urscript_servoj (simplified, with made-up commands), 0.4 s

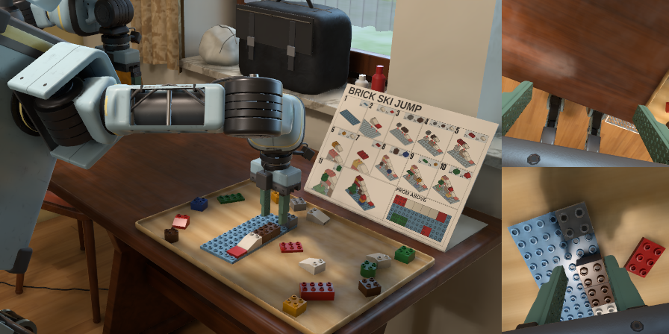R joints -36 110 43 106 92 -65 41, 452 -434 55, 0 0 -100, -15 -99 0, 42. L joints 129 19 -85 106 102 -96 87, 430 31 245, 0 0 -100, 0 -100 0, 110. Torso joints 380. Base. Camera -590 -1145 711, 74 55 -39, 60 -80 2
right: servoj([-0.6342, 1.9254, 0.7476, 1.8488, 1.5980, -1.1313, 0.7163])
right: rq_move(157)
left: servoj([2.2577, 0.3398, -1.4789, 1.8439, 1.7780, -1.6695, 1.5227])
left: rq_move(0)
set_torso([0.380])
set_base([0.000, 0.000, 0.0000])

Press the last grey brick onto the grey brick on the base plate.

right: servoj([-0.7710, 2.2156, 0.8586, 1.4845, 1.8021, -1.1224, 0.9450])
left: servoj([2.2587, 0.3401, -1.4782, 1.8452, 1.7786, -1.6698, 1.5240])
set_base([0.000, 0.000, 0.0002])
